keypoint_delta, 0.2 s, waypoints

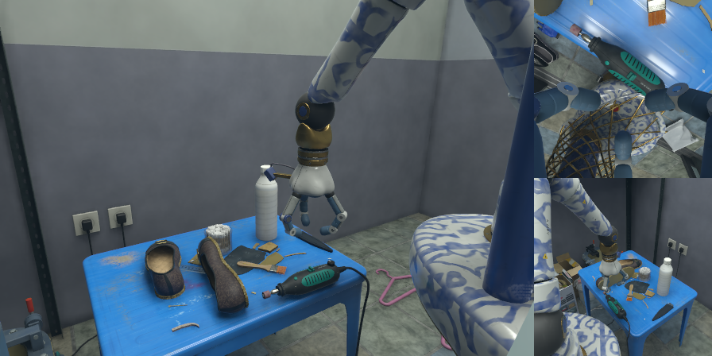R 89 316 657, -1 100 0, 80 0 59, 46, tips 0 -31 133, 27 15 133, -27 16 133. Camera 464, 0 29 96, 100 0 0

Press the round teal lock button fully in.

R500491500497501498504500503t500499501i500499499m500500500
